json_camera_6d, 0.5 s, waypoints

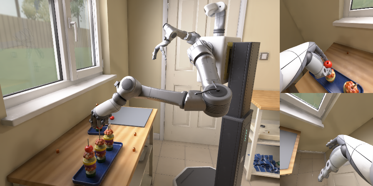R 166 -298 1541, 1 97 26, -73 -17 67, 104, tips 9 -10 133, 25 112 135, 7 113 135, -11 113 131. L -184 145 806, -26 79 55, 77 -17 61, 15, tips 15 -28 134, 17 -69 135, 7 -48 67, -11 -47 60. Base. Camera 536, -1 -97 -26
{"right": {"position": [0.166, -0.298, 1.541], "rotation": [-0.687, 0.191, -0.701, -0.727, -0.170, 0.665], "gripper": 0.104, "thumb": [0.009, -0.010, 0.133], "index": [0.025, 0.112, 0.135], "middle": [0.007, 0.113, 0.135], "ring": [-0.011, 0.113, 0.131]}, "left": {"position": [-0.184, 0.145, 0.806], "rotation": [-0.581, -0.584, 0.567, 0.770, -0.170, 0.615], "gripper": 0.015, "thumb": [0.015, -0.028, 0.134], "index": [0.017, -0.069, 0.135], "middle": [0.007, -0.048, 0.067], "ring": [-0.011, -0.047, 0.060]}, "base": [0.000, 0.000, 0.000]}

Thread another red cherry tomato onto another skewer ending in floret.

{"right": {"position": [0.165, -0.297, 1.541], "rotation": [-0.687, 0.191, -0.702, -0.727, -0.170, 0.665], "gripper": 0.104, "thumb": [0.009, -0.010, 0.133], "index": [0.025, 0.112, 0.135], "middle": [0.007, 0.113, 0.135], "ring": [-0.011, 0.113, 0.131]}, "left": {"position": [-0.184, 0.190, 0.818], "rotation": [-0.581, -0.584, 0.566, 0.770, -0.170, 0.615], "gripper": 0.000, "thumb": [0.016, -0.038, 0.131], "index": [0.018, -0.058, 0.132], "middle": [0.007, -0.049, 0.068], "ring": [-0.011, -0.046, 0.061]}, "base": [0.000, 0.000, -0.001]}
